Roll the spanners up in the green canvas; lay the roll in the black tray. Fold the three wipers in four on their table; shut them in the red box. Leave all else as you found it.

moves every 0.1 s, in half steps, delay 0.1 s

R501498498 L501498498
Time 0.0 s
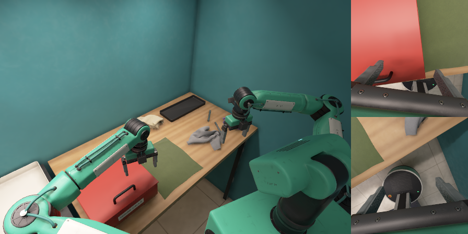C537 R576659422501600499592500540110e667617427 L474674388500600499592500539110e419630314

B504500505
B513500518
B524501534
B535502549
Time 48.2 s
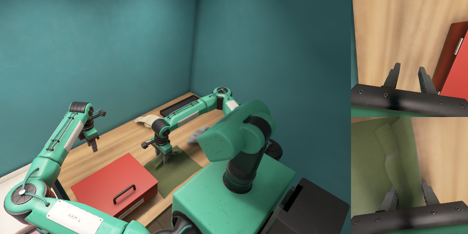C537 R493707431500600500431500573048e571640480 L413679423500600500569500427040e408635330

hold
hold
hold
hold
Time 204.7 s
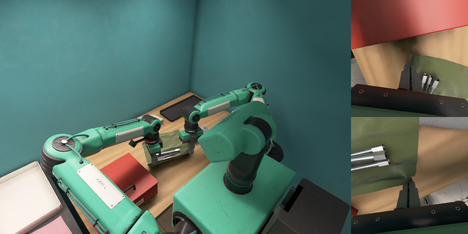C537 R531693434508597478593501537002e612633481 L485693416507598482464519592002e425614354

R488486530478500489500 L485486531481500493500
R487492531477500489500 L485490531481500493500e521516535
R486494533478500491500 L485494531481500493500e523518536
R489496532478500491500 L485498531481500493500e525526539
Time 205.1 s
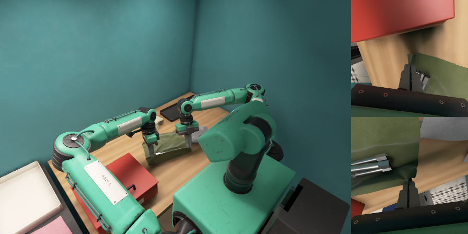C537 R528691442514591461593501536002e610635481 L482691423513594468466534588002e430617361

R489500530478500489500 L485502531481500493500e527530540
R488506530478500489500 L486504529481500493500
R489510528478500489500 L485508526481500493500
R490512524480500490500 L487512522483500494500
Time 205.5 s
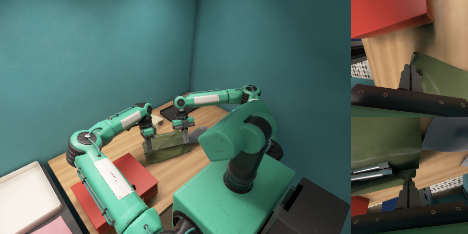C537 R525692449520582446593501536002e606638482 L479692430518587455468548581002e436624369

R492514521482498491500 L489514519485500495500
R494516517484498492500 L490516515485502495500
R494518513484500492500 L492518512485502495500
R497520510487500494500 L494522508488500497500
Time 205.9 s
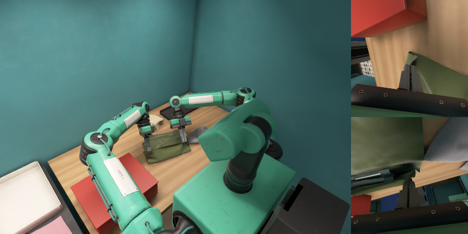C537 R523695453525572435593501536002e601642483 L477695435522581445471559575002e442631376

R499522506492500494500 L495522506492500498500
R498520504495500496500 L496518503494500499500
R499514502495500497520 L496512500496500500514
R500508500 L496506498
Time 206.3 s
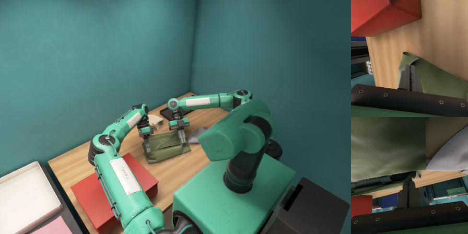C537 R523699455526567431593501536016e599645483 L476700436523577441472564572004e445636379

L499502497500500500500
hold
R502498496
hold
hold
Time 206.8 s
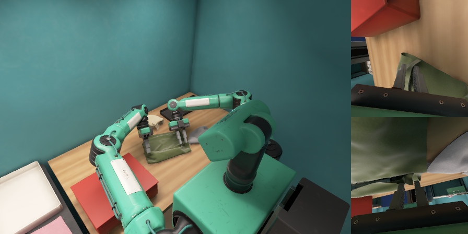C537 R523700455526567431593500536022e599645483 L476700436523577441472564572016e445637379

hold
hold
R497480512506500501500 L486482511506502501503
R495464529513500504503e497472501 L472466524513506502506e508498506
R490464542522500509500 L470460530520512501500e513470506
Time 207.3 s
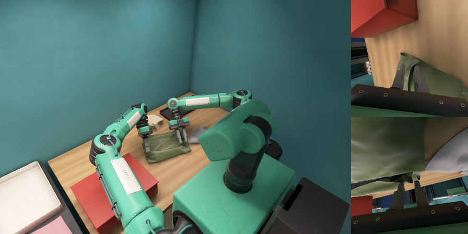C537 R522697458525571434593500536025e599642483 L473697440522580444473560575022e446635379

R486474547530500512500 L473468527526520502500e507464504
R482482549531498513500 L477472529530524503500e502466496
R481490548532498511503 L481480526530524503503
R479494548532500511500 L484482528530524503500
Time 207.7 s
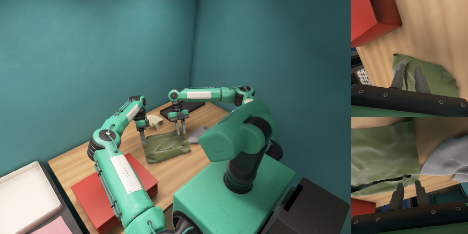C537 R519693469519585452593500537028e600637482 L468691446513590458486544589025e445627378

R481494544531500513500 L491484527528524502500
R483494543531500513500 L498484528530524503500
R482494540533500514503 L501486530530526503504
R479496539533500514500 L504488529530526503500
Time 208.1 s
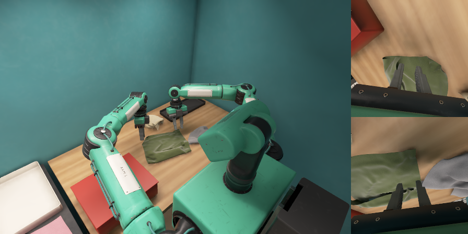C537 R515692479510596473593500536031e601634482 L467688453505597476503524597029e443623375

R481496535532500511500 L509490527530524503500
R483498530529500510500e498488499 L510494525525522503500
R484498523524500510500e498490499 L512496521523520503500
R488496516518500509500e503494499 L513496515517514502500
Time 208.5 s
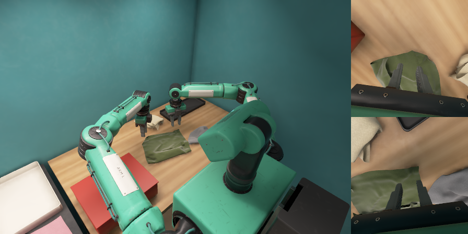C537 R511692486503600494593500537031e602631482 L470688459500600495519505598029e441621373

R491496509514500507500 L509496509513510502500
R496498503 L505498504
hold
L501498498
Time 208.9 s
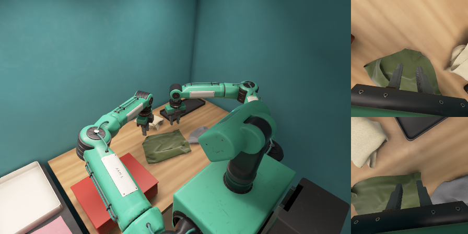C537 R510692488500600500593500537031e602631482 L471687461500600500524500597029e440620372

hold
L501500498501498498505
R501504498 L499508506501490498500
R503514504 L497520514500482500503
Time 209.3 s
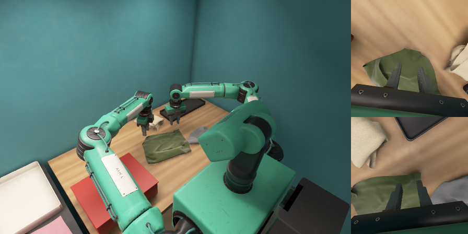C537 R510693488500600500593500537031e602631482 L471688462500600501521499598034e441621373

R505526507 L498536528500478500500
R505532507 L497548534500476500503e533532532
R504534506 L497550530500476500500
R503534504 L498546521502478501500
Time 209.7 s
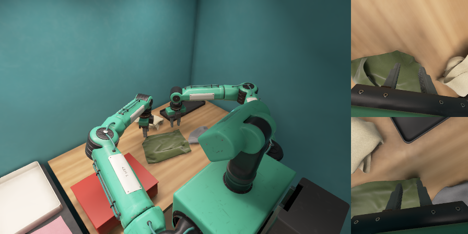C537 R511700490500600500593500537031e603634482 L470698469500600500503500600040e447627379

R501534498 L497540510502488501500
R500532496 L500536500
R499526497 L499526497
R501520498 L499520497
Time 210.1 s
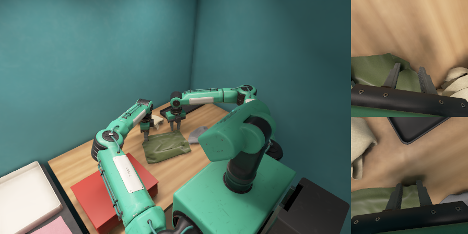C537 R511707490500600500593500537031e602637482 L470706470500600500498500600040e448632380

L499510497
hold
hold
R501502498501500498496 L502498496500500500494
hold
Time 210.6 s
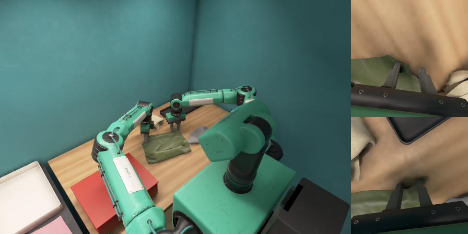C537 R511708490500600500593500537031e602638482 L470707470500600500498500600040e448633380

L499498497500500500496
hold
hold
hold
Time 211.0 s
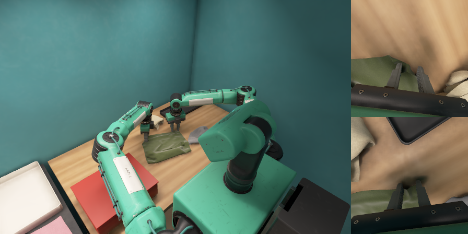C537 R511708491500600500593500537027e602638482 L470707470500600500498500600033e448634381

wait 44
R502502496500500500494 L501498498500500500494
hold
L502498496500500500497
hold
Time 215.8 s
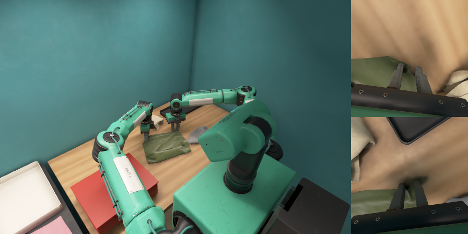C537 R511708490500600500593500537021e602638482 L470707470500600500498500600023e448634381

hold
L499498497
R501502498500500500495 L499498497500500500495
hold
hold
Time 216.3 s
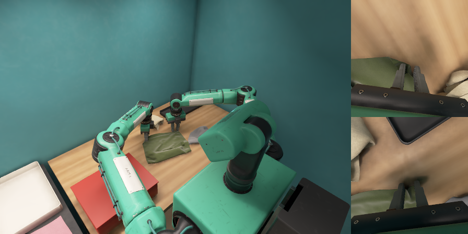C537 R511708490500600500593500537020e602638482 L470707470500600500498500600018e448633381

R502502496501500498497
hold
R499502497
R499502497500500500497 L501498498502500501494
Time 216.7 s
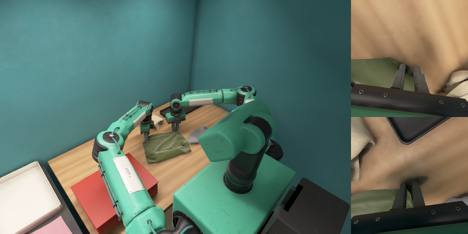C537 R511708490500600500593500537013e602638482 L470707470500600500498500600018e448634381

hold
L499498497500500500497
hold
L499498497500500500503
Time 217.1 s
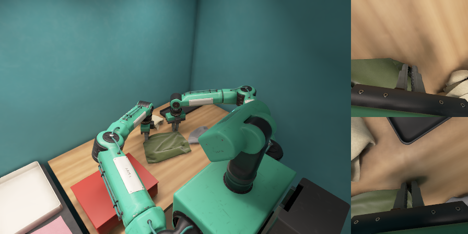C537 R511708490500600500593500537010e602638482 L470707470500600500498500600008e448634381

hold
hold
hold
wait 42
R502502496500500500497 L501498498500500500497
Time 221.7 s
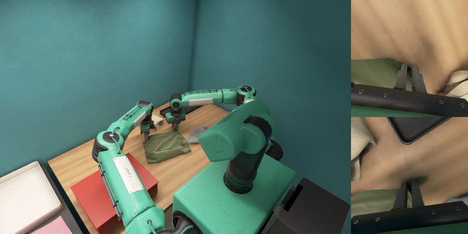C537 R511708490500600500593500537010e602638482 L470707470500600500498500600011e448633381

L501498498500500500504
L502498496500500500507
L500498496
hold
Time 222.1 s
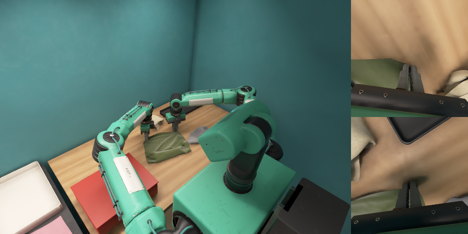C537 R511708490500600500593500537005e602638482 L470707470500600500498500600005e448633381

hold
R501502498500502500497 L499500497500500500504
hold
L501500498500500500504
hold
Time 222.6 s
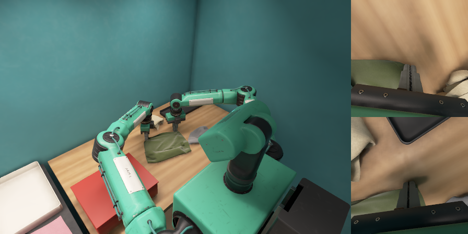C537 R511708490500600500593500536002e602638482 L470707470500600500498500600002e448633381

hold
R501502498501500498504
hold
hold
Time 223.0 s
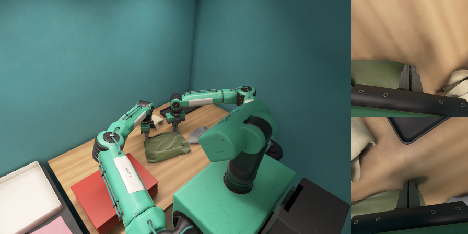C537 R511708490500600500593500536002e602638482 L470707470500600500498500600002e448633381

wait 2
R504488493e498488499 L501488494
R506470487 L503474488
R508452479 L504458482e493474492
R511442474 L507450477e491464487
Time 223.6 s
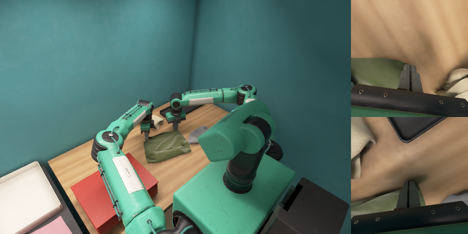C537 R512704489500600500593500536002e604635482 L471704469500600500498500600002e447630379

R513442469 L510448471
R513446464 L511452468
R515446461 L513452464
R516448459 L515454461
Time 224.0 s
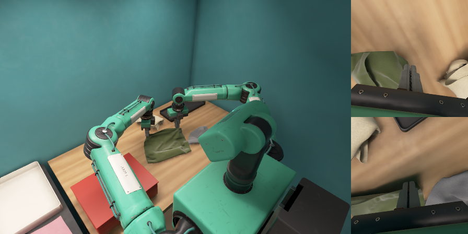C537 R514693482500600500593500536002e607631481 L473693463500600500498500600002e443622375

R513458464 L515464465
R511472474 L510474476
R504484487 L504486487
hold
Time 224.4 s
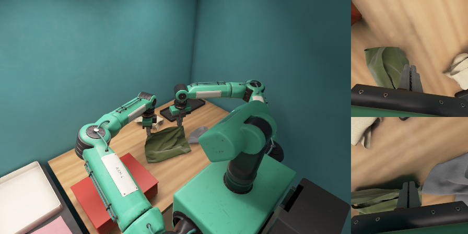C537 R517685476500600500593500536002e609629481 L475687457500600500498500600002e440618371

hold
hold
R506482483 L503484484504500500500
R514464467 L509468469508500502500e484470474
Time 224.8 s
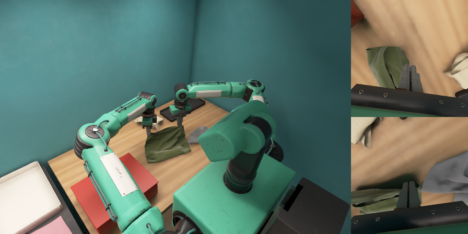C537 R517685476500600500593500536002e609628480 L475686457500600500498500600002e439617370

R520448450 L513454451507500504500
R524446438 L517452444505500503500
R525458436e512480495 L517462442505500503500
R523472440e509482495 L517474444505500503500
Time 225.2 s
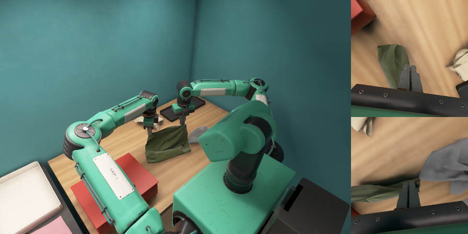C537 R521675465500600500593500536002e612624479 L478677447498600506498494600002e434608361

R525480441e511486496 L517482444505500503500
R525488439 L517490442505500503500
R526496437 L518498440505500503500
R526506437 L518506440505500503500
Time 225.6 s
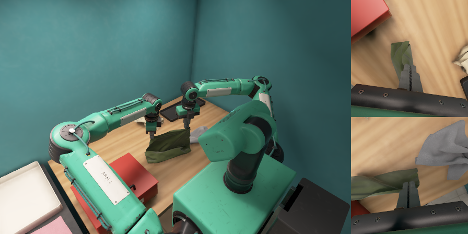C537 R526671452500600500593500536002e614622478 L482674435496599511498489599002e430603353

R526514437 L519514443505500503500e488486474
R525520441 L518518446506498505500
R524528443 L518524449506498505500
R521534448 L516532454505500503500
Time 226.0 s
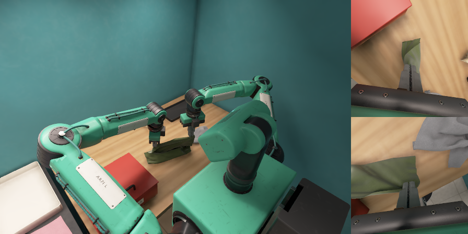C537 R531675440500600500593500536002e614623479 L487678424494599516498484599002e428600348

R518540453 L511538459505500503500
R516546459 L510542462505500503500
R515552465500498500500e493514505 L511546468505500503500
R512552470 L509548473506500505500
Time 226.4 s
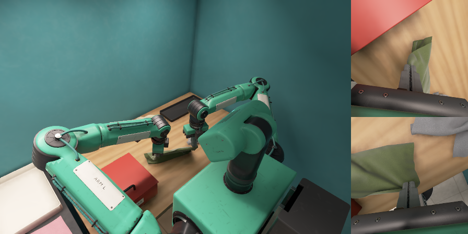C537 R534684431500600500593500536002e612625479 L490686416493598520499480598002e426602347

R511552477 L506548478506500505500e503510513
R508550484 L503544486505500503500
R504546491 L501542494505500503500
R502542496 L496540498505498503500
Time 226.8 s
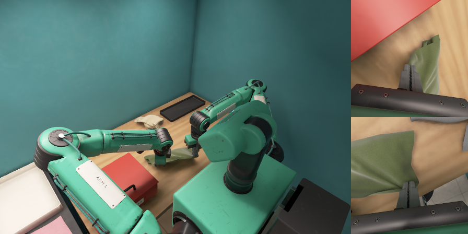C537 R536695427500600500593500537002e610630481 L491696412491597525499475597002e426605350

R501538498 L496536498505498504500
R501536498 L496530498505500504500
R503526499 L497522501
R502518501501500498520 L497516501504500502518
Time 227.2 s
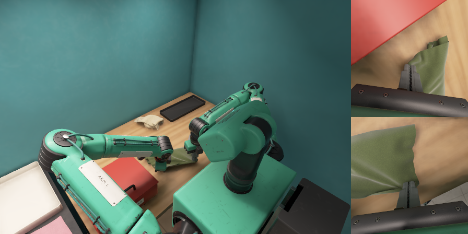C537 R536703427500600500593500537002e609634481 L491703412490595528499472596002e426609352

L496510498
L499504497
R499500497
hold
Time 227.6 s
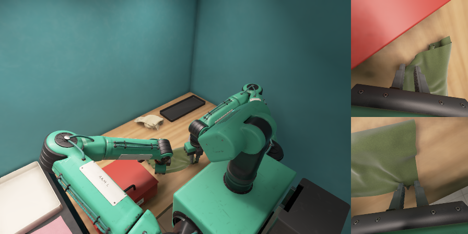C537 R536704427500600500593500537022e609634481 L491705413489595529500471596020e426610353

hold
hold
hold
R502472496500496500504 L504476493e504480493
R503446495500490500512 L506452487498500499500
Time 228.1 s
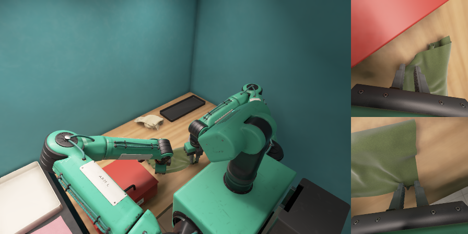C537 R536704427501600500593499537022e609634481 L491704412489595529499471596020e427608352

R501436494500480500500 L505430485495502497500
R496440494500472500506 L499420484492504498503
R487450500500468500500 L481416489488510497500
R480460504500464500506e487478498 L463418493482518496500
